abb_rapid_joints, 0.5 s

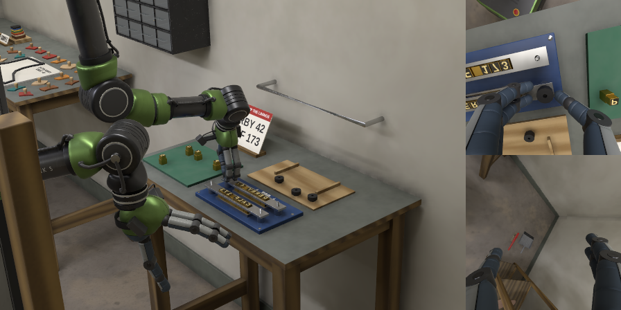R joints 2 -31 134 0 -102 0, 361 -230 229, 67 -2 -74, 74 -2 67, 126, tips 0 -75 146, 12 74 147, -12 74 147. L joints 36 -1 82 -40 -76 -92, 348 496 48, 1 -1 -100, -42 91 -1, 33, tips 0 26 146, 12 -24 146, -12 -24 146. Torso joints 825. Base. Camera 548 -1251 888, -10 91 -41, 100 9 -4
T_ROB_R: MoveAbsJ [2.2,-30.6,134.5,0.0,-101.6,-0.4], vmax, fine, tool0;
T_ROB_R: g_MoveTo 126.1;
T_ROB_R: Set_thumb [0.0,-74.9,145.6];
T_ROB_R: Set_index [11.5,73.7,146.7];
T_ROB_R: Set_middle [-11.5,73.7,146.7];
T_ROB_L: MoveAbsJ [35.8,-0.8,81.8,-40.0,-76.0,-92.5], vmax, fine, tool0;
T_ROB_L: g_MoveTo 32.8;
T_ROB_L: Set_thumb [0.0,25.9,145.5];
T_ROB_L: Set_index [11.5,-24.0,146.3];
T_ROB_L: Set_middle [-11.5,-24.1,146.2];
Set_torso [824.9];
Set_base [0.0,0.0,0.0];

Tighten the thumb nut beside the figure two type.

T_ROB_R: Set_index [11.5,73.6,146.8];
T_ROB_R: Set_middle [-11.5,73.6,146.8];
T_ROB_L: MoveAbsJ [40.9,10.0,69.3,-19.1,-111.2,-30.0], vmax, fine, tool0;
T_ROB_L: Set_thumb [0.0,25.1,145.0];
T_ROB_L: Set_index [11.5,-23.8,146.2];
T_ROB_L: Set_middle [-11.5,-23.8,146.0];
Set_base [0.1,-0.2,0.0];
